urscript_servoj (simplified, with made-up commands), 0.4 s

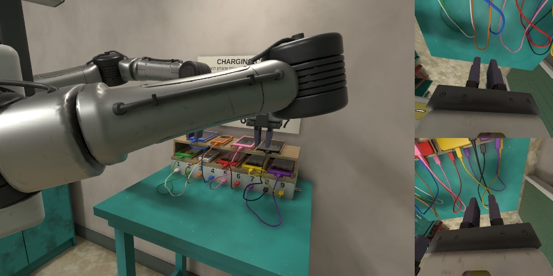R joints 107 38 -105 80 103 -85 24, 618 -249 212, 5 1 -100, 29 -96 1, 20. L joints 107 4 -97 85 108 -86 95, 492 -84 228, 0 0 -100, 28 -96 0, 17. Torso joints 248. Base. Camera 16 -554 383, 73 64 -24, 66 -75 3
right: servoj([1.8682, 0.6559, -1.8402, 1.4034, 1.7915, -1.4901, 0.4228])
right: rq_move(200)
left: servoj([1.8700, 0.0691, -1.6930, 1.4762, 1.8775, -1.5054, 1.6643])
left: rq_move(210)
set_torso([0.248])
set_base([0.000, 0.000, 0.0000])

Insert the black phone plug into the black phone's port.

right: servoj([1.9378, 0.8023, -1.8462, 1.6521, 1.8193, -1.5445, 0.5224])
left: servoj([1.8692, 0.0691, -1.6942, 1.4762, 1.8764, -1.5051, 1.6639])
set_torso([0.249])
set_base([0.000, 0.000, -0.0003])
